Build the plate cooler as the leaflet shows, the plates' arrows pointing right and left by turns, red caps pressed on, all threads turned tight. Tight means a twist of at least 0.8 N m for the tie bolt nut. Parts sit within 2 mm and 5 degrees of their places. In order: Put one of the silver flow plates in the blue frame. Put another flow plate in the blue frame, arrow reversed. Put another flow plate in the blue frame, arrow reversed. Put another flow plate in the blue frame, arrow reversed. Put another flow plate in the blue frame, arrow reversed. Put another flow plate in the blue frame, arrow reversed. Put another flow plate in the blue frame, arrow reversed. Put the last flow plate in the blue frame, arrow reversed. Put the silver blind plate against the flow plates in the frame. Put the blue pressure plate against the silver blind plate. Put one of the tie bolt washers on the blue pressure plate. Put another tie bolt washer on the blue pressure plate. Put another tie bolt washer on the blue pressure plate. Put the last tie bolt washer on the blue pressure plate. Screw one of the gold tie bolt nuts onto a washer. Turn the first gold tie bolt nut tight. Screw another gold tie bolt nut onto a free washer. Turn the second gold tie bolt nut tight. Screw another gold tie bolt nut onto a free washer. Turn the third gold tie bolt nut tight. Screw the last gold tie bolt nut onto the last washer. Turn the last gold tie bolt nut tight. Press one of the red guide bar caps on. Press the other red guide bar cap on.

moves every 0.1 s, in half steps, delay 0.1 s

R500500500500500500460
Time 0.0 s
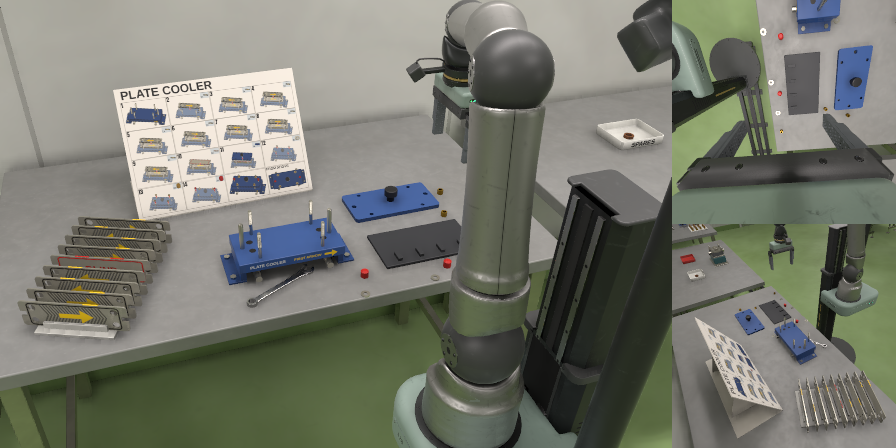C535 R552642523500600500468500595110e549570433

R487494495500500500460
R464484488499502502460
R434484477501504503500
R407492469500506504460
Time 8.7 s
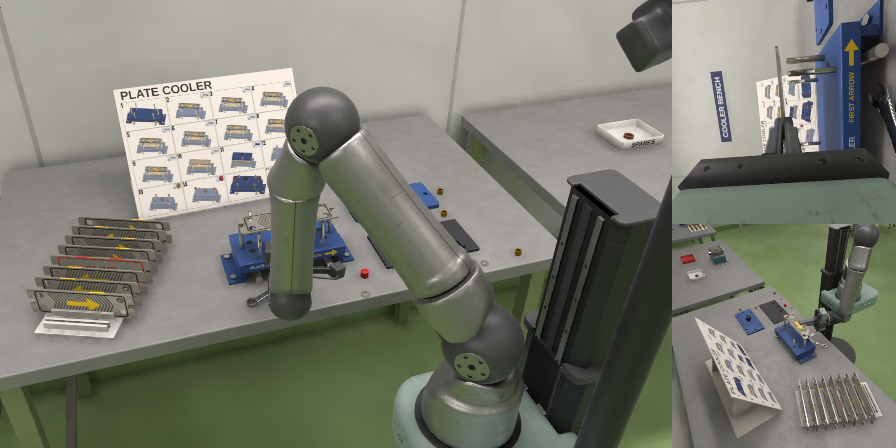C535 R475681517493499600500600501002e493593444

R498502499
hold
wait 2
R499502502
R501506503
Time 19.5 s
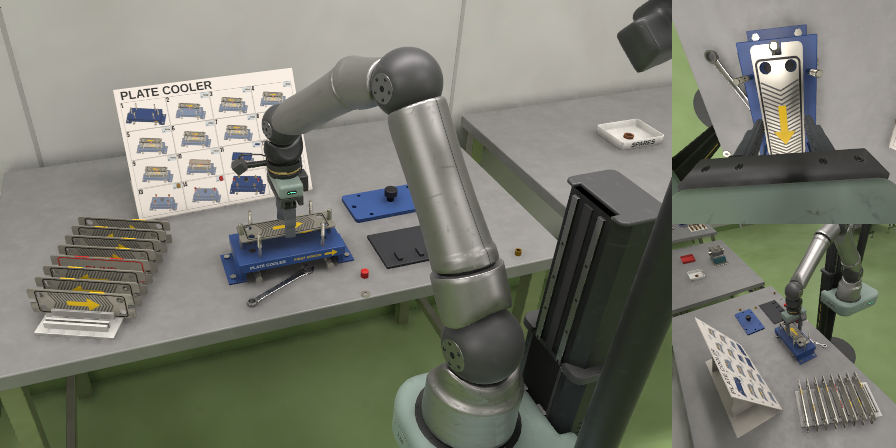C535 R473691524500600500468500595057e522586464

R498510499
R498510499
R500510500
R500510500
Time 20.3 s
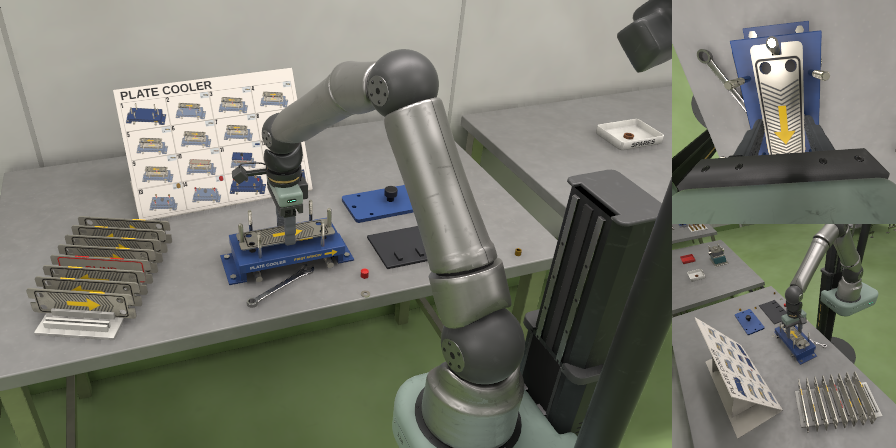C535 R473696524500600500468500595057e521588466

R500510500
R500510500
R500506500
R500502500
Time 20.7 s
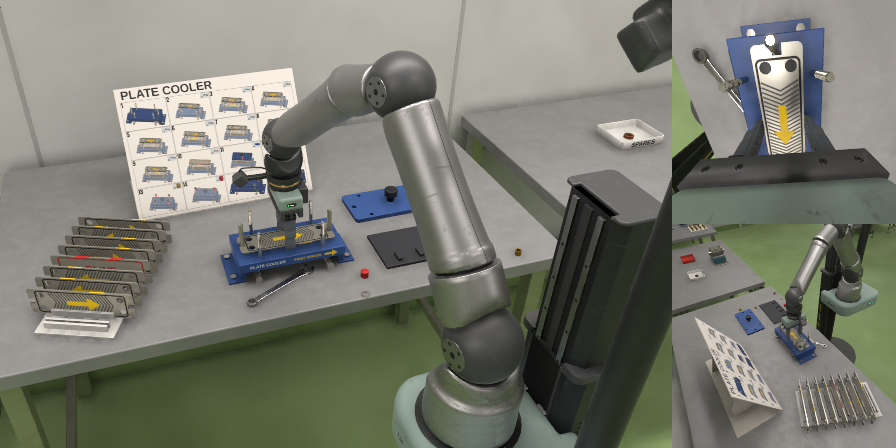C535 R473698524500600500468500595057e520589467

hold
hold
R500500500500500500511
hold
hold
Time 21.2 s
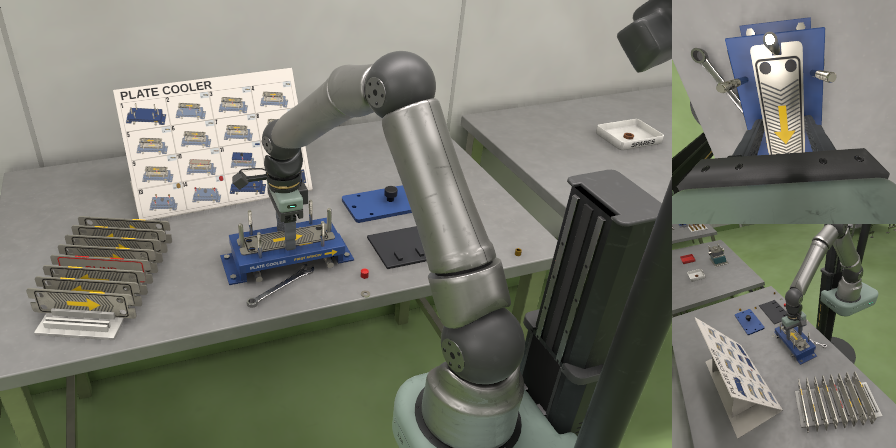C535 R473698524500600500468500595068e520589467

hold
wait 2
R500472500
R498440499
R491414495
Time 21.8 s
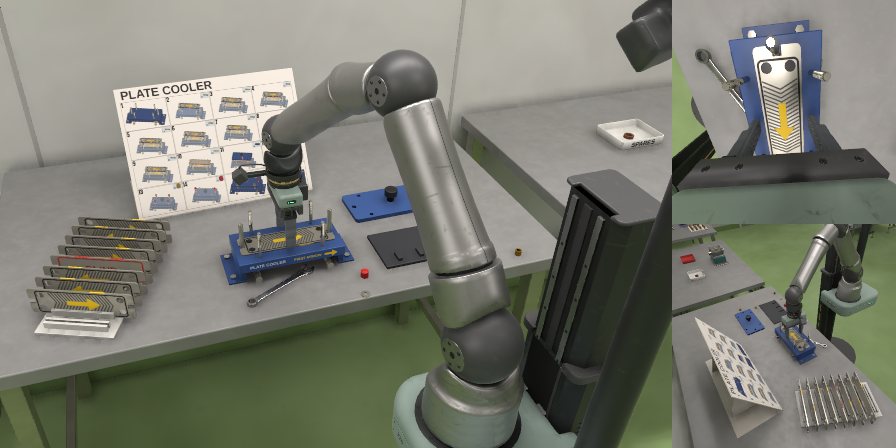C535 R472694524500600500468500595068e521588466

R475406486499502502500
R439426468500508504500
R405458451501512509500e481496482
R389482442499514508500
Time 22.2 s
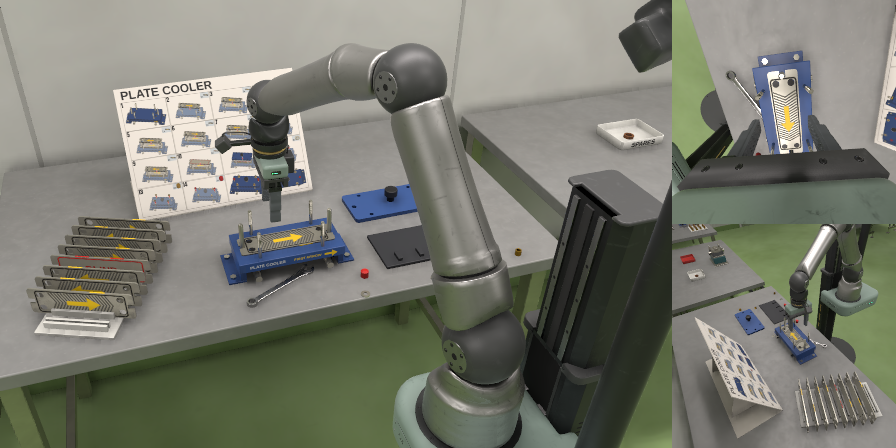C535 R463677519497600501472499596068e522583459

R389492442499514508500
R386498441500514511500
R387500442500514511500
R387504442498514510500
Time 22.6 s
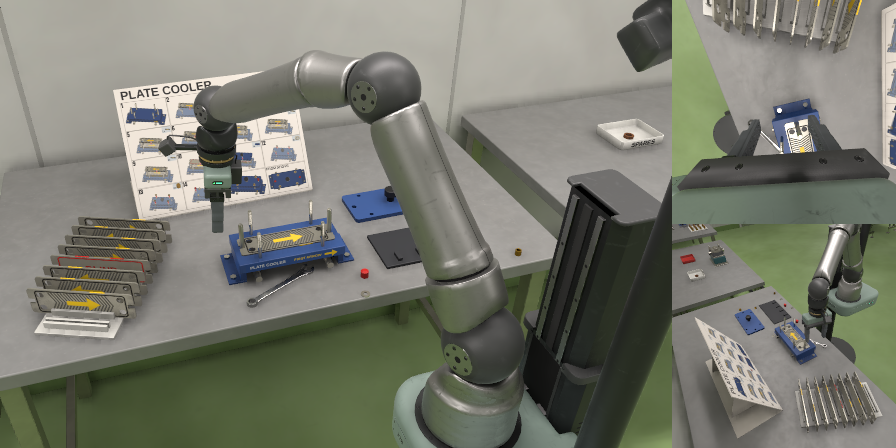C535 R438675506490600501483497599068e514585456

R387508442498514510500
R389510442498512510500
R389512442498512510500
R389516444498514510500
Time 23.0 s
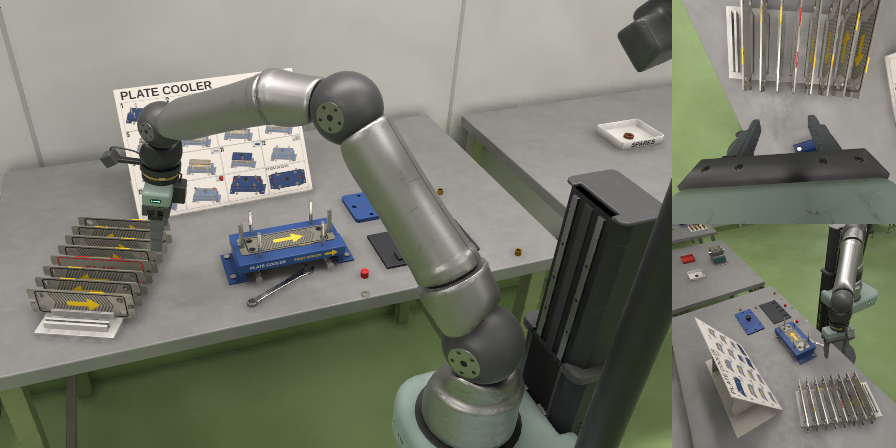C535 R413677493484599501493498600068e501591454

R389518442498514510500
R393526444498512510500
R402532449498512510500
R428536464499510508500
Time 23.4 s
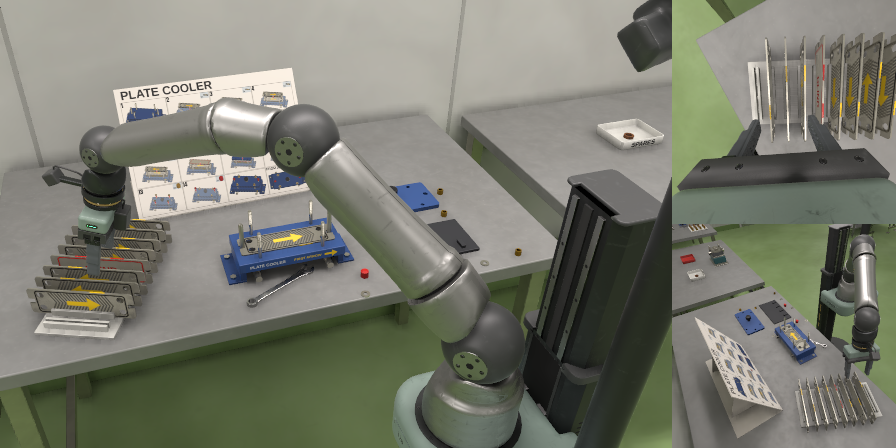C535 R389682481477597501503499600068e486602450

R457534477
R480520490499502502500
hold
R500500500
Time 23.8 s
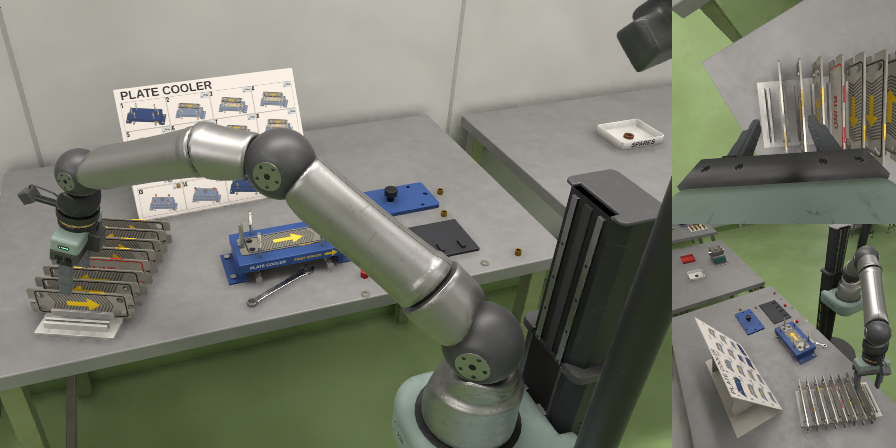C535 R380688477475597502508500600068e479610448

hold
hold
R502500501500500500460
R502500501500500500460
R500500500500500500460
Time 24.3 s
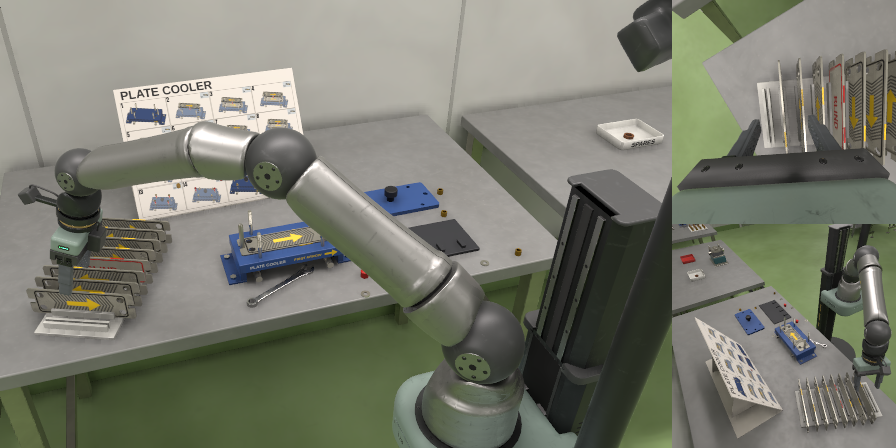C535 R380688477474597502507500600056e479610448

hold
hold
hold
R500510500
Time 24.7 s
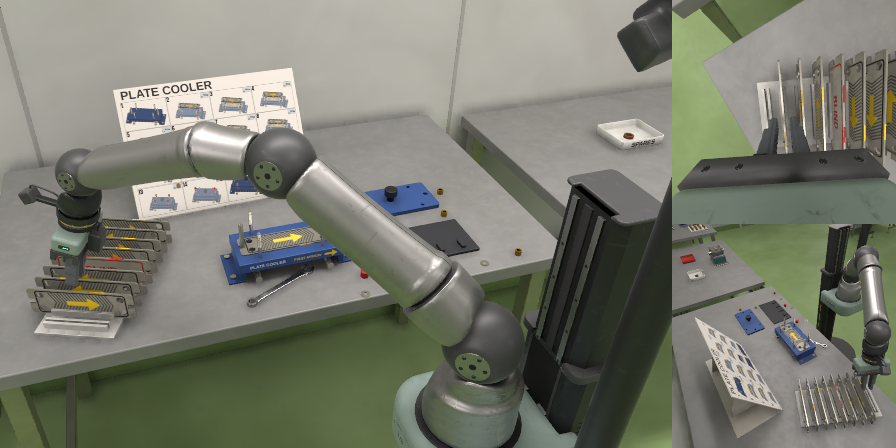C535 R380687477474597502507500600016e479610448

R500530500
R500544500
R500546500
R501540498
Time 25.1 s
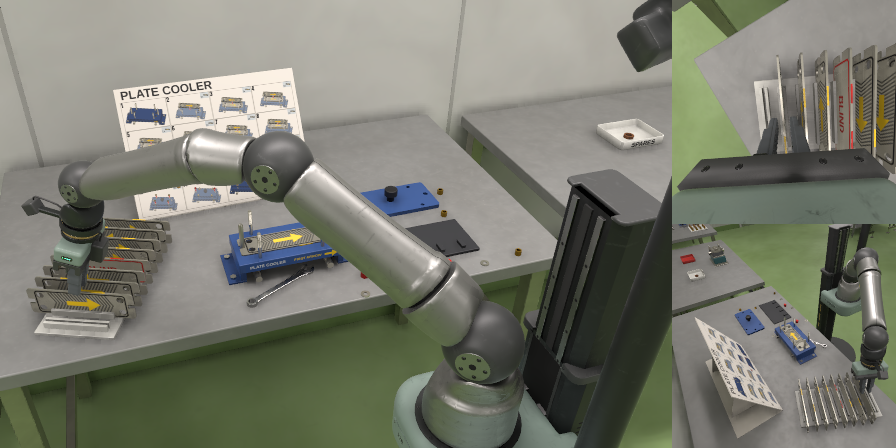C535 R380694477474597502508500600016e478611448

R501530498
R500516500
hold
R500502500
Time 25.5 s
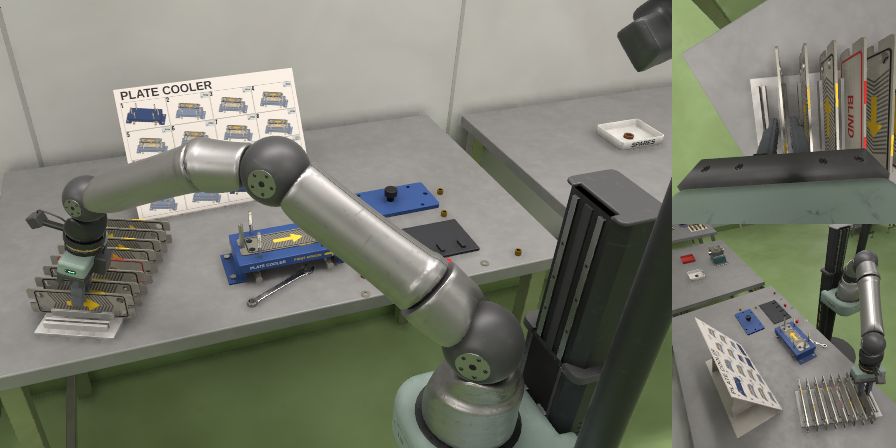C535 R380700476474597502507500600016e476613449

hold
hold
R500500500500500500484
hold
hold
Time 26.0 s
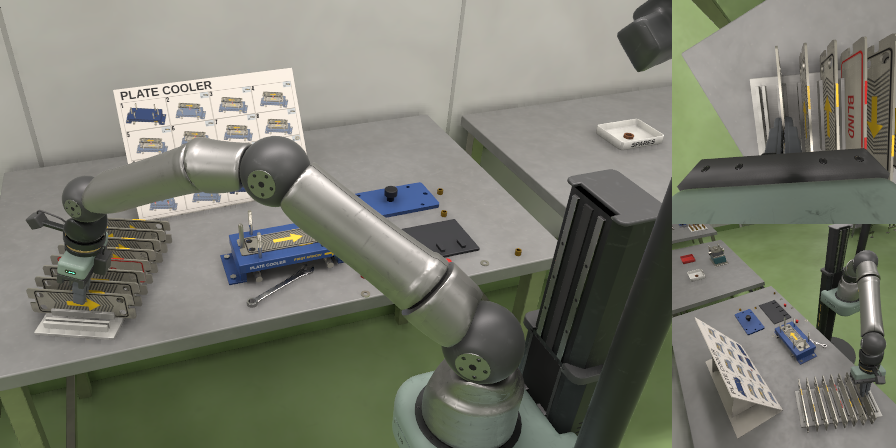C535 R380700476474597502507500600002e476614449

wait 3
R500478500
R500452500
R500422500499502502500
R501402503498508506500
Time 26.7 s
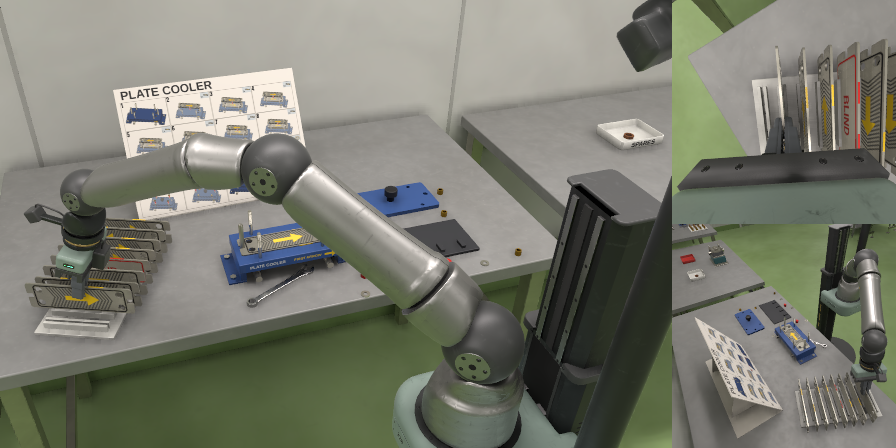C535 R380695476474597502508500600002e477612448

R508392507492524516500
R516396515486542527500e564430501
R523420524481556533500
R529448530479564539500
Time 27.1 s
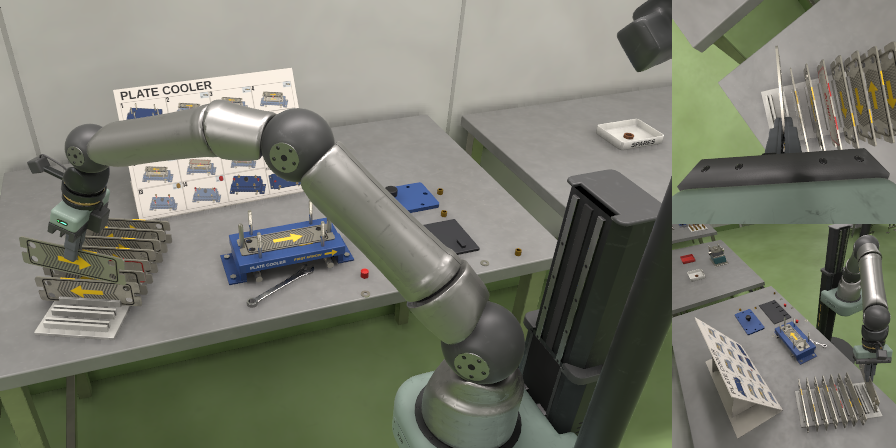C535 R382673478463593502525508596002e487600447

R535468537479566539500
R542480542479568539500
R549490546479570539500
R556494549481568538500
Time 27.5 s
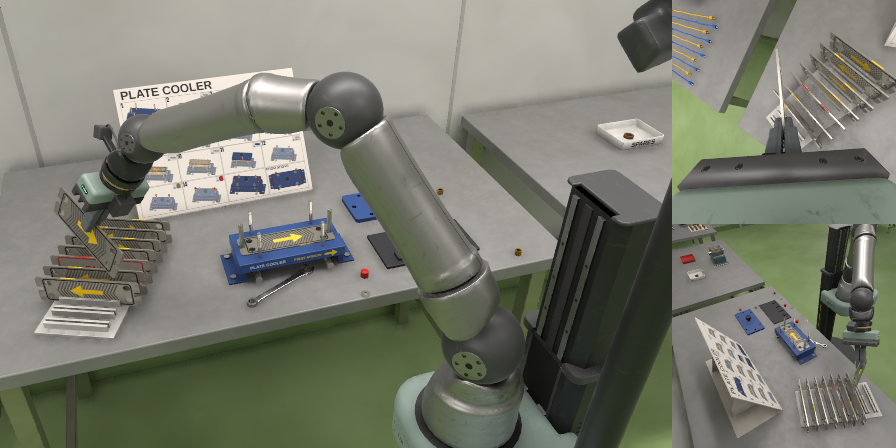C535 R389664486440579513562536570002e502587444

R563498554484568537500
R568502556488568538500
R575504555489566539500
R584506556492564538500
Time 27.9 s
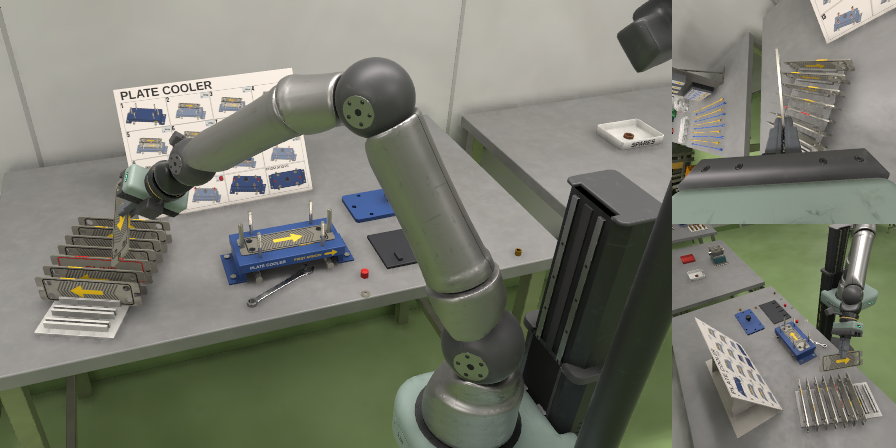C535 R403664497432563538573563526002e510580437

R590510556496564537500
R597510554501562537500
R603512550506560534500
R607512545511558534500
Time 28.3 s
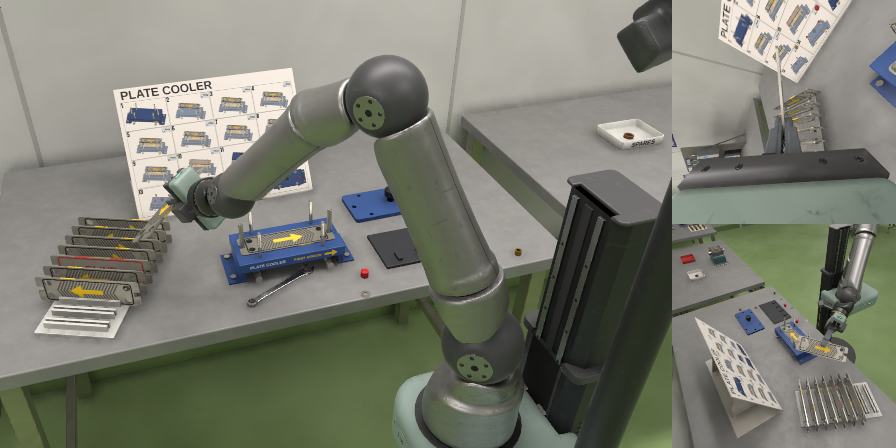C535 R424666509442546567555583491002e513578433

R609512540514554535500
R614514537519552535500
R617518530524550533500
R616524521527546530500
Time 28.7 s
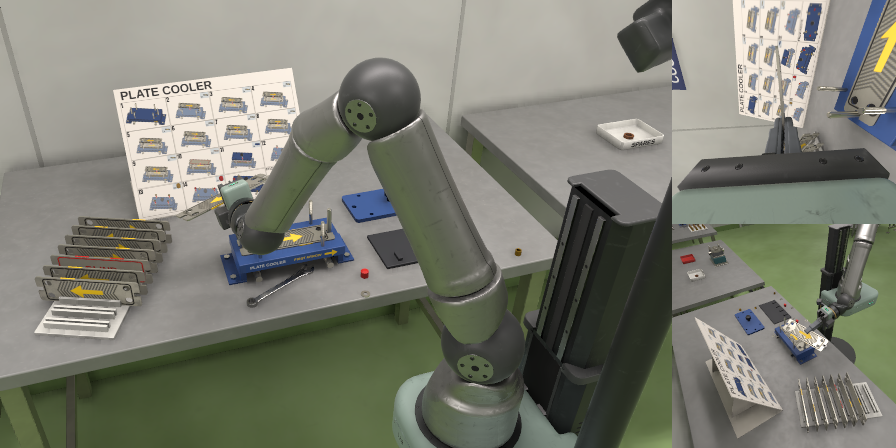C535 R449669519466525591524596483002e509579434

R600536513527538525500
R578546509523528518500
R543548506514514509500e442552533
R514542503505504504500e462540526
